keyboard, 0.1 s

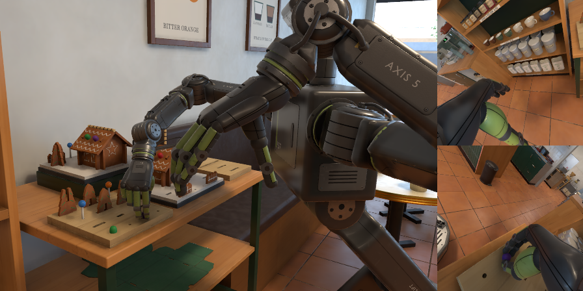R -187 400 934, 1 100 0, -5 0 -100, 10, tips 15 32 124, 24 57 125, 7 58 125, -10 41 61, -21 40 55. L 14 152 466, 0 100 0, 99 0 13, 96, tips 15 12 123, 21 -106 124, 4 -106 125, -13 -107 122, -28 -104 102. Base. Camera 1236, 1 22 97, 100 -2 0

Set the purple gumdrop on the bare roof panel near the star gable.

R> r4 x10
